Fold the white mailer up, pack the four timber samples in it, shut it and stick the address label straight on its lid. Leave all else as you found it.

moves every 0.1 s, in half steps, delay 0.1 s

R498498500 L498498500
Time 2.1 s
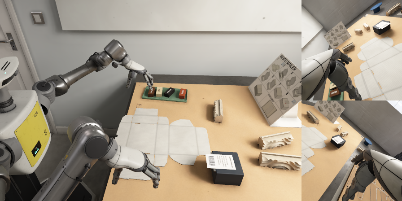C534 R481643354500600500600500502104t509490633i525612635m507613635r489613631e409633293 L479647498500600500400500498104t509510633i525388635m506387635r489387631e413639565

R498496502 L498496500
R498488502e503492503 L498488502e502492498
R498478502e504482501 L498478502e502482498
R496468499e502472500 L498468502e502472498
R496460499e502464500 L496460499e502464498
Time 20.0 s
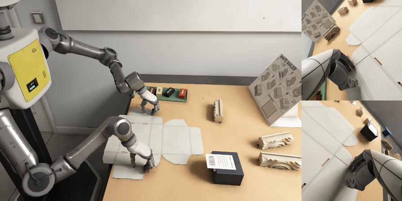C534 R478697410483598491598517491033t515526634i524575636m506576636r489575631e388668371 L487697509485598512402484510033t515474634i525424635m506425635r489425631e422639582

R456502502 L458500504i500501500
R474502500i501499500 L474500502
hold
Ri501499499
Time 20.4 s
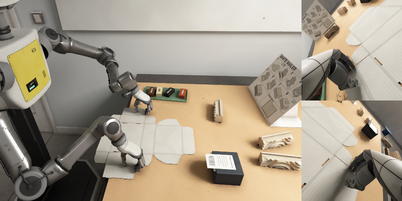C534 R470697410483598491598517491033t515526634i525575636m506575636r489575631e384670370 L480697510485598512402483510033t515474634i525425635m506425635r489425631e420639585

Ri500499499 L500500500500500502500i499500500
L498500500
R498496500t500499500i500501500m500502500r500502500 L498496500t500502500i500497501m500498501r500498500
R498478500t499495500i500505500m500506500r500505500 L498474500t499505500i500493501m500495501r500495500
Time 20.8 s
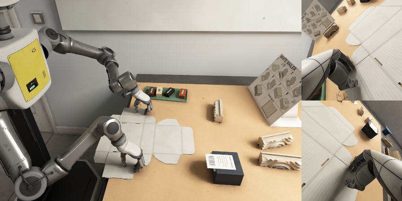C534 R470697410482598491598517491032t515526634i525575635m506575635r489575631e384670370 L480698509484598512402483510033t515474634i524425635m506425635r489424631e420638585

R496456504t499492500i500509500m500509500r500508500 L502452502498498502500i500493500m500496500r500495500
R486448525501500494500t498490500i500511500m500510500r500510500 L514442501491486507500i500497500
R475456553505500489500t498489500i500510500m500510500r500511500e504506518 L526448502481474514500
R465474576507500485500t498489499i500510500m500510500r500511500 L538464502472462521500i500501500m500499500
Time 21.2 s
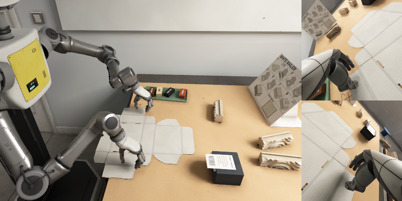C534 R469689414485599492599514491052t513517634i525585635m506586635r489585631e386670372 L482689509480598506402480504043t514479634i525419636m506420635r489419631e423635586

R458486588506500483500t498489499i500510500m500510500r500511500 L546480502466454523500
R455494595508498483500t498489500i500511500m500510500r500510500 L548492502464452525500
R455496595508498481500t498489500i500511500m500511500r500510500 L549494504464450525500
R455498595508500481500t498490500i500511500m500511500r500510500 L547492504464450523500e507506487
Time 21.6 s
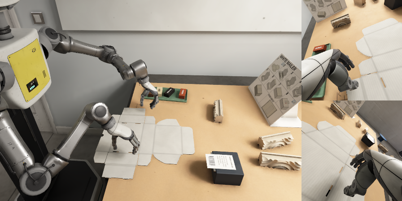C534 R461687432497600497600503492080t511503634i525599635m506599635r489600632e381676382 L491685509466590474410460481043t514479634i524420636m506420635r489419631e424636583

R455498595508500481500t498490499i500510500m500511500r500510500 L545494504464450523500
R455496595508500481500t499492499i499504500m500508500r500509500e478520548 L545494504464452523500
R454498593508498483500i500503499e478518546 L542496502464452523500
R456500590510498483500e476518548 L542496500464450523500
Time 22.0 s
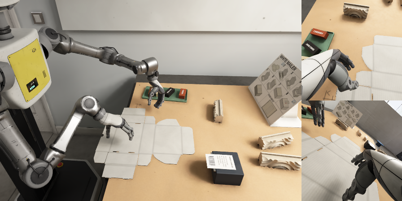C534 R452686453512599502599489491104t509490633i525610636m506612636r489612632e376681392 L501683508466572439430437465043t514479634i524420636m506420635r489419631e425638580

R460504584508498483500e476516544 L542496500464450525500
R470520561507500487500i500501500e474512527 L540496500464450525500
R481536534505500491500e474506506 L540496498466450523500
R491544511 L540496496466450523500
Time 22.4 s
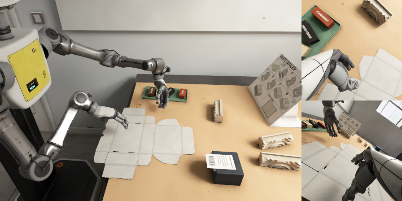C534 R446689469522597507597479491104t509490633i525612635m506612635r489614632e370684398 L511682507482546413458417464043t514479634i524420636m506420635r489419631e425642576

R496540500502498498500 L538496494464452523500
R498532498500498496500 L533508491466454523500
R496524498499500494500 L529520487472460521500
R496522498499500494500 L517530484483476512500
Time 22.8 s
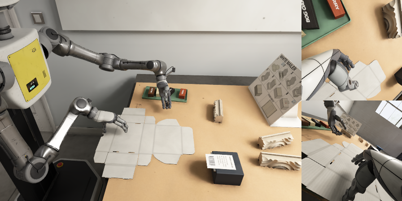C534 R445696470525597507597476492104t509490633i525612635m506612635r489614632e366684396 L520682505508522403484404477043t514479634i524420636m506420635r489419631e424647571

R496520498501500494500 L504534484
R496512498 L497522488500498500500
L495506494
hold
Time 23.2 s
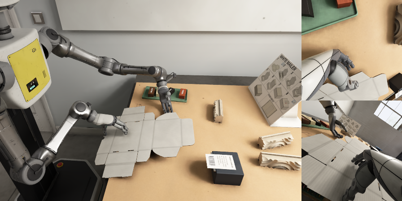C534 R445700470528596508596473491104t509490633i525612635m506612635r489614632e364685395 L522688503514517402489402481043t514479634i524420636m506420635r489419631e424650568

hold
hold
hold
R500500498
hold
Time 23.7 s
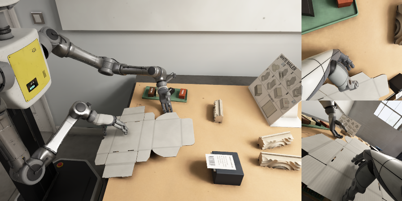C534 R445700470528596508596473491104t509490633i525612635m506612635r489614632e364685395 L522688503514517403489402481043t514479634i524420636m506420635r489419631e423650568

hold
R500498498 L498498496
hold
hold
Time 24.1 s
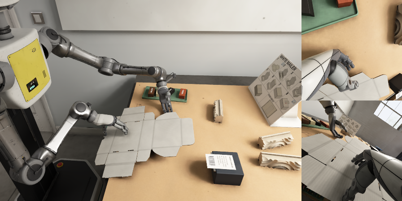C534 R445700469528596508596473491104t509489633i525612635m506612635r489614632e365685395 L522688503514517403489402481043t514479634i524420636m506420635r489419631e423650568

Rt500501500 L498496480
L496496460
L493496442
Rt500502500 L492498436
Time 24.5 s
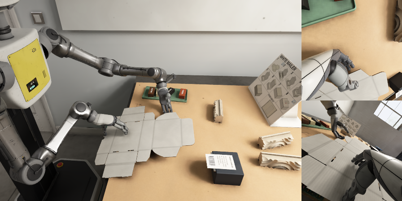C534 R445700469528596508596473491104t509489632i525612635m506612635r489614632e365685395 L521687496514518403489402481043t514479634i524420636m506420635r489419631e424651565

Rt500503500 L494498434500498498500
L494496434
Rt500503501 L493496444
Rt500504501 L494498458
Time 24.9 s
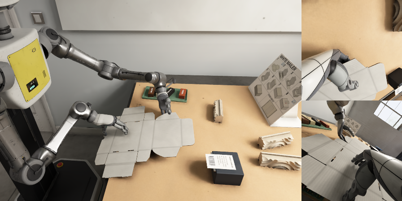C534 R445700469528596508596473491104t509491632i525612635m506612635r489614632e365685395 L520687483515517403489403481043t514479634i524420636m506420635r489419631e425653559

L496498478
L497498490
hold
Rt500501500
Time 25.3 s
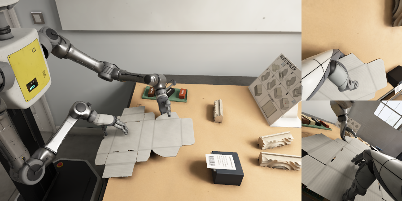C534 R445700469528596508596473491103t509493633i525612635m506612635r489614632e365685395 L520687480515517403489402481043t514479634i524420636m506420635r489419631e425654557

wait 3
L496498500
hold
L498498500
hold
hold
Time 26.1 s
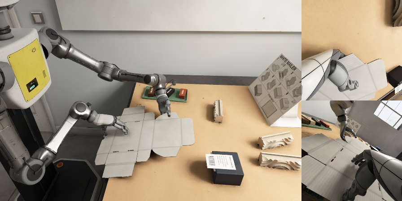C534 R445700469528596508596473491103t509493633i525612635m506612635r489614632e365685395 L520687480515517403489402481043t514479634i524420636m506420635r489419631e425654558

hold
R502498498501500508500 L494490499503502492500
R504496498502500518500 L492482497507504485500
R506496499502500524500t500499500e530496517 L492480497506504483500
R506496497500500526500t499497500 L491482495505504486500
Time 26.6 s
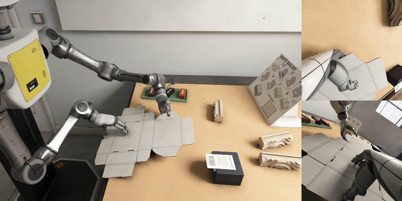C534 R446700469519598509598481491103t509494633i525612635m506613635r489614632e368684397 L519685480514519403482404478043t514479634i524420636m506420635r489419631e424654559

R504498498500500526500t499496500 L494488497503504490500
R504500500502500526500 L496490498501502492500
R504504500502500524500 L496492498501502494500i501500499
R502508498502500520500 L496492498503502494500
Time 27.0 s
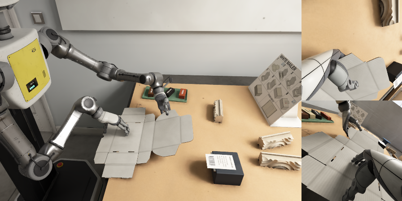C534 R446698469503599510600498491104t509489633i525612635m506613634r489614632e372683402 L518683480514520403474406477043t514479634i525419636m506420635r489418631e422655561

hold
Li500501500r500502500
Rm500498502
hold
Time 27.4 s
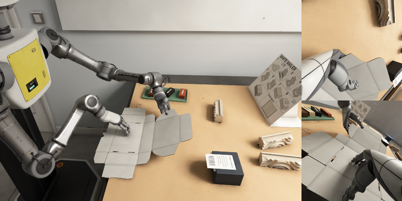C534 R447698469499600510600502490104t509490633i525612635m506614634r489614632e373683402 L517683480513521403472407476043t514479634i525420635m506419635r489418632e422655561

Rm500498503 L498494498502500498500
L492484497505504487500r500503499
L483472494510508475500i499501501
Rm501498502 L473460494513512463500e481502530
L463454495514516459500
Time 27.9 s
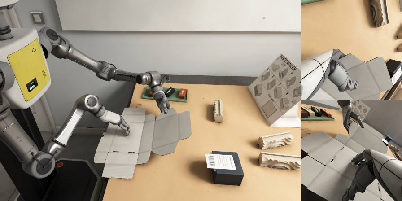C534 R447697469500600510600501490104t509490633i525612635m506613635r489614632e373683402 L515679479513523404460412473043t514479634i525420636m506419635r489419631e419656565

L455450496516520454500
L447452497516524452500
L438454498513526449500
L428458501513528445500
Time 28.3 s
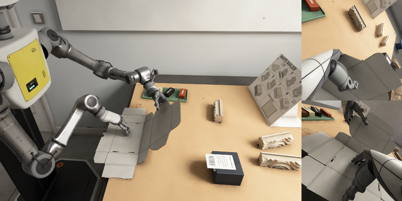C534 R447698469500600510600501490104t509490633i525612635m507613635r489614632e373683402 L506670479508531405429435473043t514479634i524420636m506419635r489420631e412657573

L420466505509530447500i501499500
L417476510504532451500i501499499r500501500
L415488512500532454500
L415498512498530458500
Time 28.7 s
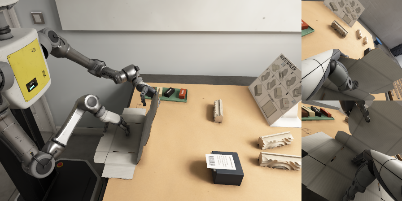C534 R447698469499600510600501490104t509490633i525612635m507613635r489614632e373683402 L489663481500535406406468488043t514479634i525420635m506419635r489419631e398658585

Rm500497501 L419508512499524464500
L425514509499518472500
L430522507502516478500
L438526504502514482500r500503500
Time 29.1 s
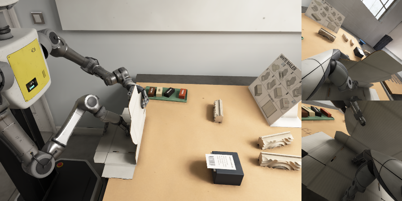C534 R447698469499600510600502490104t509490633i525612635m507614635r489614632e373683402 L472665483494536407400493504043t514479634i525420635m506419635r489418631e385658593

L448526503501510488500
Rm500496502 L456526504499506492500
L466522503
L476518500500502498500r499502500
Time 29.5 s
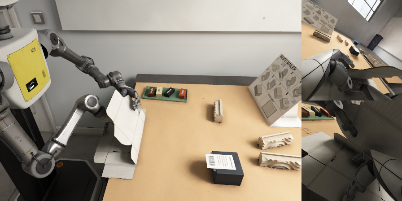C534 R447698469499600510600502490104t509490633i525612635m506613635r489614632e373683402 L461670484492538408401503510043t514479634i525420635m506419635r489420631e377658595

L488510499
hold
L502500498
L508496497500500502500
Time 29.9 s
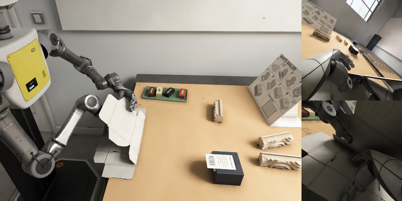C534 R447698469499600510600502490104t509490633i525612635m506613635r489614632e373683402 L459671485491538408401504511043t514479634i525420635m506419635r488421631e376658596

Rm500495501 L522486496500498504500r500500499e528490501
L538478494501496508500e542488498
L550474493499494512500r500499500e547494490
L556474493498490518500e546500482
